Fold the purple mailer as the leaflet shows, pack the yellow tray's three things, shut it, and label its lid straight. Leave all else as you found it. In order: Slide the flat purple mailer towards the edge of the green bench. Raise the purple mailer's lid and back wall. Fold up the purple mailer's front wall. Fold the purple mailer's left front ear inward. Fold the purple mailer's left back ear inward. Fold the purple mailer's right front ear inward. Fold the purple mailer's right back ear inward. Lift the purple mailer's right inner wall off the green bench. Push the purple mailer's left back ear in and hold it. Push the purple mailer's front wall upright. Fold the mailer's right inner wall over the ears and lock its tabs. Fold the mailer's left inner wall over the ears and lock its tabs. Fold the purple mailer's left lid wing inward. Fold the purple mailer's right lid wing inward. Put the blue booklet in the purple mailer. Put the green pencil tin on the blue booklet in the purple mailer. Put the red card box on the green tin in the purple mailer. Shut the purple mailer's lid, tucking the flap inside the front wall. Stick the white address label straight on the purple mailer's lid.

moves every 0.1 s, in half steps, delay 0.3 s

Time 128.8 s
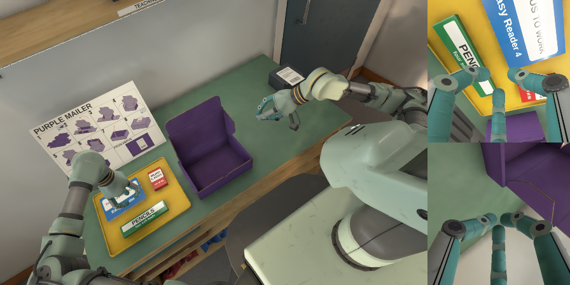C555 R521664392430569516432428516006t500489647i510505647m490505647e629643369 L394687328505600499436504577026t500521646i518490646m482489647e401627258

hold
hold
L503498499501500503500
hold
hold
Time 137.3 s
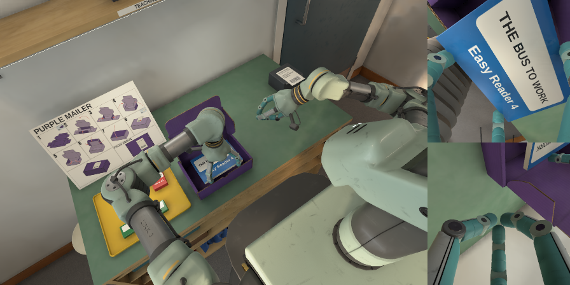C555 R521665392430569516432428516006t500489647i510505647m490505647e629643369 L479682354500600500447500585131t500586645i557465649m441465649e428626307

L499582497
L499562497t499480506
L499536497
L499518497
L499512497
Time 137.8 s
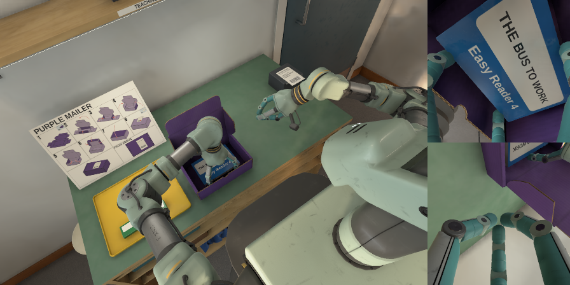C555 R521664392430569516432428516006t500489647i510505647m490505647e629643369 L477699358500600500447500585131t500586645i557465649m441465649e432641304

hold
hold
L499500497
hold
hold
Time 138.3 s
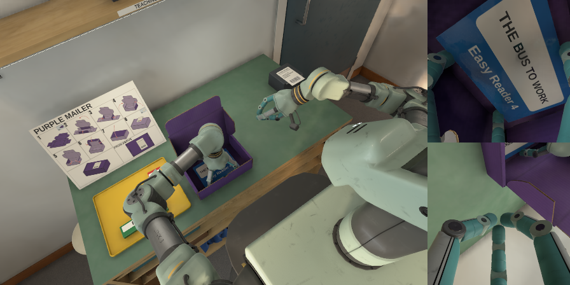C555 R521664392430569516433428516006t500489647i510505647m490505647e629643369 L477706358500600500447500585131t500586645i557465649m441465649e433645303

L499496497t499480506i502510500
Lt499480506
Lt499480506
Lt499480506
L499498497t499488504i500504500m501505500
Lt500498501i500501500m500501500
L500500496t500501500i501500500m499500500
Lt500503500i503499501m497499501
Lt500503499i504499501m496499501
Lt500504498i509496500m492497499
Lt500504497i513494496m489494496
Lt500500499i512494495m489495495
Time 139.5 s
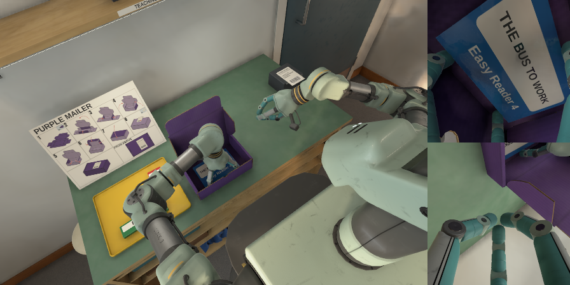C555 R521664392430569516433428516006t500489647i510505647m490505647e629643369 L477706358500600500447500585135t500589644i558464649m440464649e433645303

Lt500496501i508496496m492496496
Li505498497
Lm497499499
hold
Lt500499500
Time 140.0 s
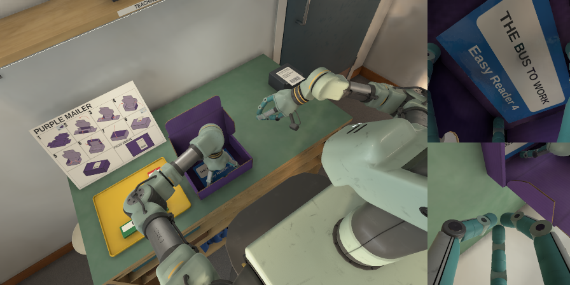C555 R521664392430569516432428516006t500489647i510505647m490505647e629643369 L477706358500600500447500585142t500591642i572458646m428458646e433645303

hold
L499486497
L499458497
L499420497
L500378496
L509368478
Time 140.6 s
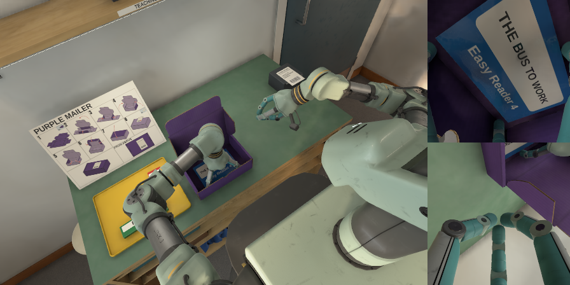C555 R521665392430569516432428516006t500489647i510505647m490505647e629643369 L477705358500600500447500585142t500588643i575456643m424456644e433645303

L527398434
L526444391
L491480371e441482444
L442492375e423502409
L397498390
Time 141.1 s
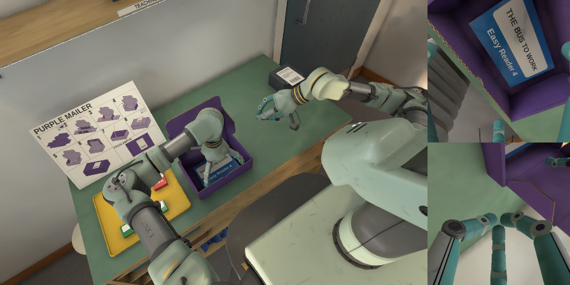C555 R521665392430569516433428516006t500489647i510505647m490505647e629643369 L480682352499600501447499585142t500588643i575456643m424457644e427627306

L372498403498498499500
L363500411
L361500417
L358504424
L354510436e466508355
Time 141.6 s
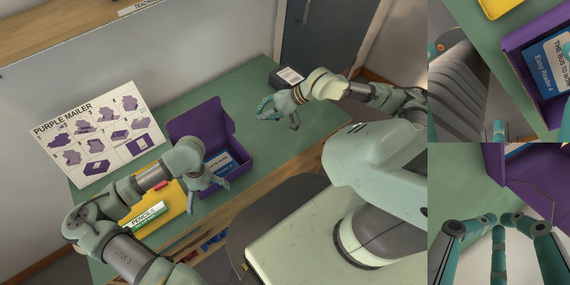C555 R521664392430569516432428516006t500489647i510505647m490505647e628643369 L463681327500600501447499585142t500588643i575456643m424457644e411625285

L346518455e481514377
L343524471
L343530483500498500500
L362540490
L404556494
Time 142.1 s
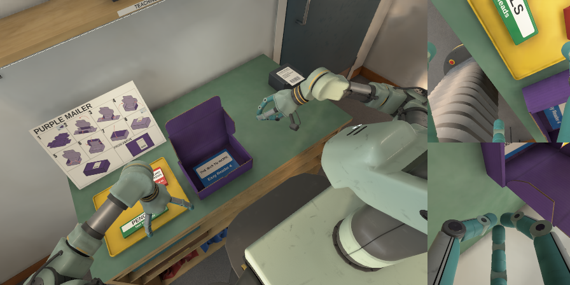C555 R521664392430569516432428516006t500489647i510505647m490505647e629643369 L430683313500600500447500585142t500588643i575456643m424457644e400626252

L450558497501500503500
L482540498
L498516499
hold
hold
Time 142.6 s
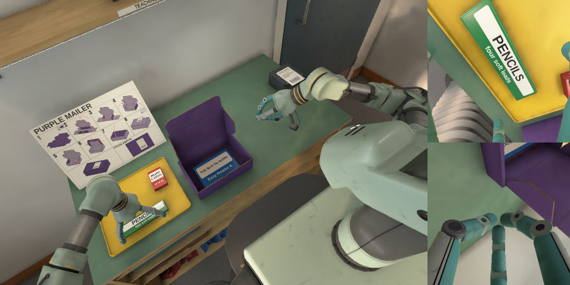C555 R521664392430570516432428516006t500489647i510505647m490505647e628643369 L406694311501600500446500584142t500588643i575456643m424457644e400630241

hold
hold
hold
L502498501
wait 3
Lt500496502i499501501m505502503
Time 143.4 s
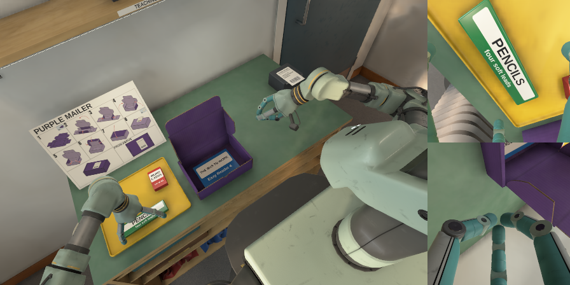C555 R521664392430570516432428516006t500489647i510505647m490505647e629643369 L406696311500600500446500584142t500588643i575456643m424457644e401631241

L502500497t500488503i492505503m512507502
L502502497t500488503i491505503m513507502
L502504497i492504502m510505500
L501504498i489506501m510506500
L503506499t500498500i489507500m510506500
L504506498t500493500i489506500m511506500
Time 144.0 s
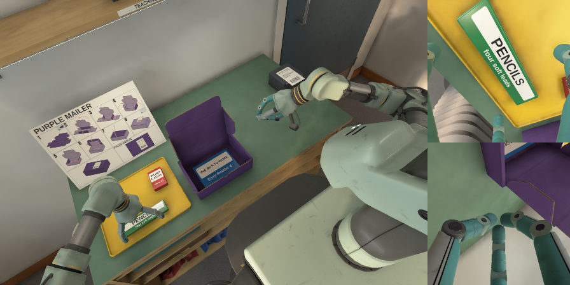C555 R521664392430569516432428516006t500489647i510505647m490505647e629643369 L407696312500600500446500584139t500578646i569460646m435462647e401632241

L502506497t500491500i490506500m510506500
L502504497t500490500i490506500m504503500
L502504497t500492500i495503500m504502500
L501504498t500492500i496503500
L501508498t500491500
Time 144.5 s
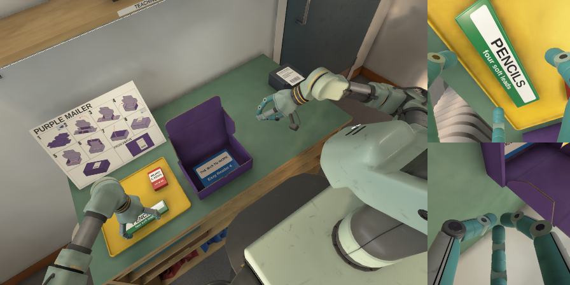C555 R521664392430570516432428516006t500489647i510505647m490505647e629643369 L407698312500600500446500584114t500570647i556468646m448470647e401633241

L501518498t500498500i492504500m507504500
L501530498t500487499i478513497m521513497
L501532498t500499500i499500500m501501500
L501528498t500499500i507496501m493496501
Li512493501m488493501
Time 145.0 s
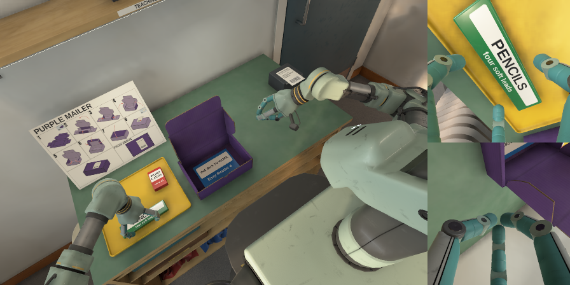C555 R521664392430569516432428516006t500489647i510505647m490505647e629643369 L407699311500600500446500584094t500556647i547473646m453473646e401634241

hold
L501498498
L501498498
hold
Lt500496500i496502500m504502500
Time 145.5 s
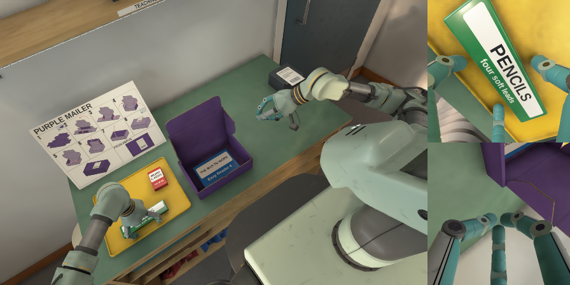C555 R521664392430570516432428516006t500489647i510505647m490505647e629643369 L407706311500600500446500584091t500553647i546473647m454474647e402636241

Lt500488500i490506500m510506500
Li490506500m510506500
Lt500488500i490506500m510506500
Lt500489500i490506500m511506500
Lt500497499i497502499m503502499
Lt500494498i493505498m506505498
Lt500489496i490508496m510508496
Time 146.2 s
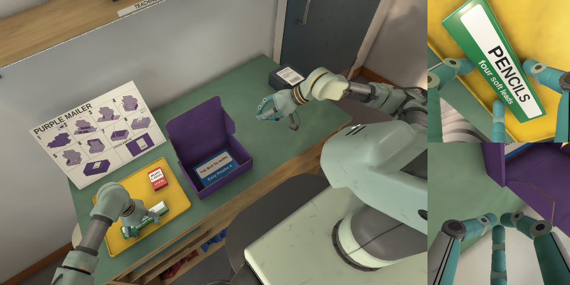C555 R521664392430570516432428516006t500489647i510505647m490505647e629643369 L407706311500600500446500584068t500542647i537479647m463479647e402637241

Lt500488497i490508497m510508497
Lt500485496i490509497m510509497
Lt500486497i490508497m510508497
hold
Li493508498m507508498
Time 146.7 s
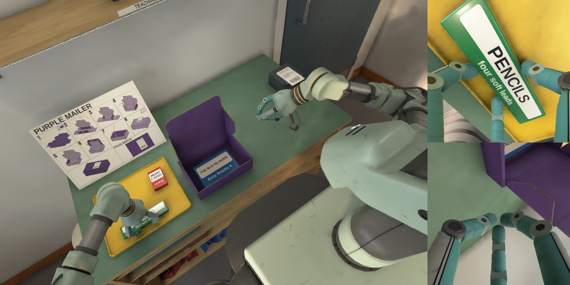C555 R521664392430570516432428516006t500489647i510505647m490505647e629643369 L407706311500600500446500584057t500540646i529481645m471480645e402637241

hold
L501494498i496509498m505509498
L501488498
L501478498
L501456498
L507432500i496510498m504510498
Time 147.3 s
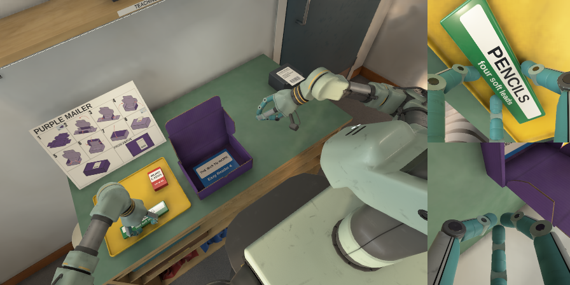C555 R521664392430570516432428516006t500489647i510505647m490505647e629643369 L407706311500600500446500584053t500540647i526481645m474481645e402637241

L535410505
L567404510
L605418517500502500500
L629440525m503511498
L644460534
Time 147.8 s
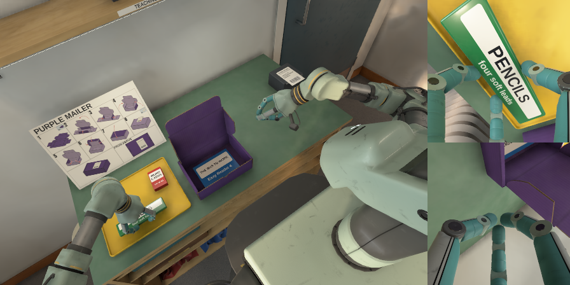C555 R521664392430570516432428516006t500489647i510505647m490505647e629643369 L408695312500600500446500584053t500540647i526481645m474481645e401631241

L645472544498502499500
L642480557
L635488567i498510498
L635494574
L633496577e567508642
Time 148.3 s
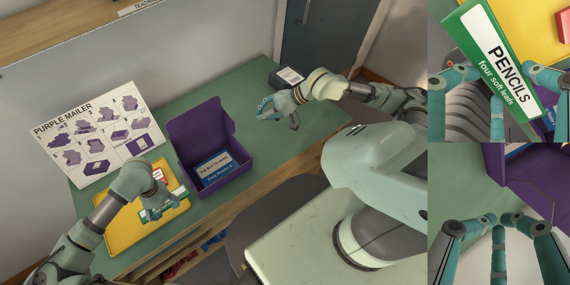C555 R521664392430570516432428516006t500489647i510505647m490505647e628643369 L436682318500600501447499585053t500540647i526481645m474482645e401626257

L633498577e579506637
L627496576e587502628
L610498565e580500605
L587496550e567502578
L551498528i499510498m502510498
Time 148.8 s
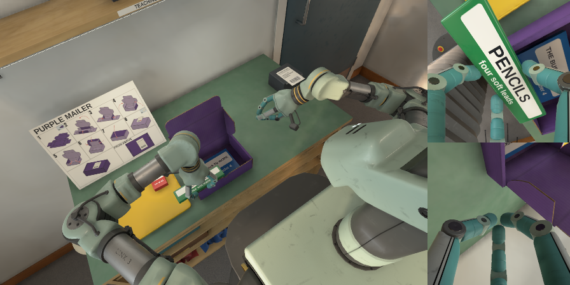C555 R521664392430570516432428516006t500489647i510505647m490505647e629643369 L466681335500600500447500585053t500541647i526482645m474482645e413625289

hold
Li494507497m507507497
hold
hold
hold
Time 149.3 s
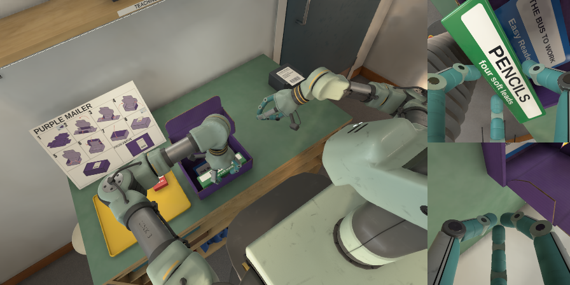C555 R521665392430569516433428516006t500489647i510505647m490505647e628643369 L483681346500600500447500585053t500541647i526482645m474482645e426625305

hold
Li495508498m505508498
hold
hold
L489498514
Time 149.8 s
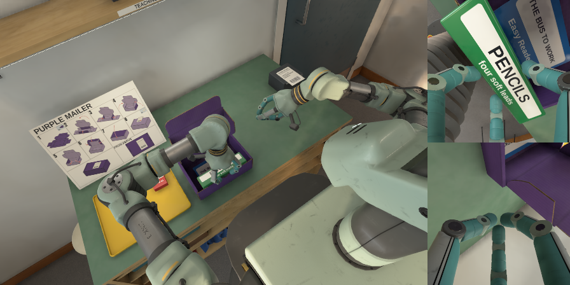C555 R521664392430569516432428516006t500489647i510505647m490505647e629643369 L483681345500600500447500585052t500540647i525481644m475481645e426625305

L479498537
L467500564
L462506578m504509498
L465530570502502501500
L476560549
L488588523i495507498m506507498
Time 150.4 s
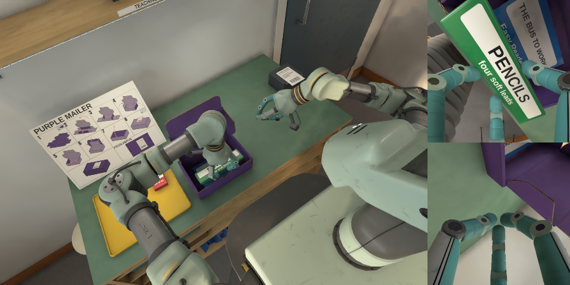C555 R521664392430569516432428516006t500489647i510505647m490505647e629643369 L480681351500600500447500585052t500540647i525481645m475481645e426626306

L496596507
L497574498e519566486
L499544497
L499520497
L501512498
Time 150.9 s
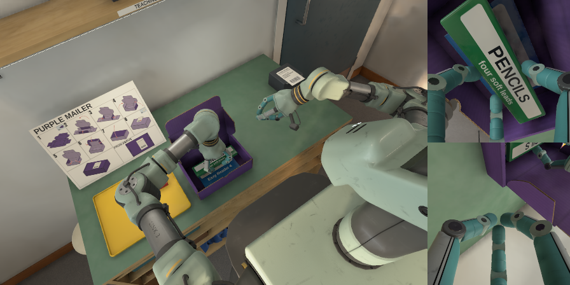C555 R521665392430569516432428516006t500489647i510505647m490505647e629643369 L475695362500600500448500585052t500540647i525481645m475481645e432637306

L500506496
L499502497
hold
Li494508498m504509498
hold
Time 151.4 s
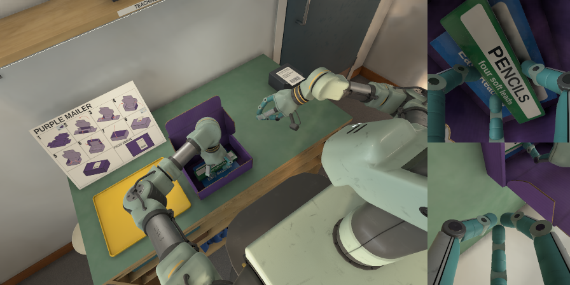C555 R521664392430569516433428516006t500489647i510505647m490505647e629643369 L475703362500600500448500585052t500540647i525481645m476481645e433643305

Lt500489498i496506499m504506499
Lt500496499i499502499m501502499
Lt500501500i501500500m500499500
Lt500502500i502499500m498499500
Lt500503500i503499500m497499500
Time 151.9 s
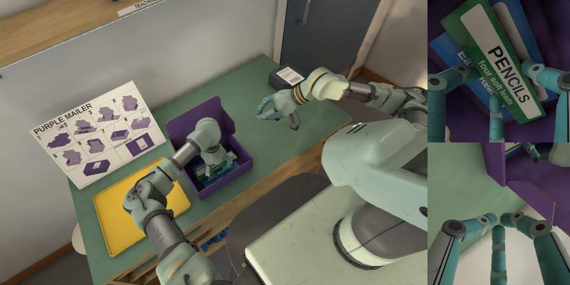C555 R521664392430569516432428516006t500489647i510505647m490505647e629643369 L475703362500600500448499585052t500540647i525481645m475481645e433643305

Lt500504500i504498500m496498500
Lt500511500i514494501m485494501
Lt500518499i522491501m478491501
Lt500514500i520492501m479492501
Li513495500m486495500
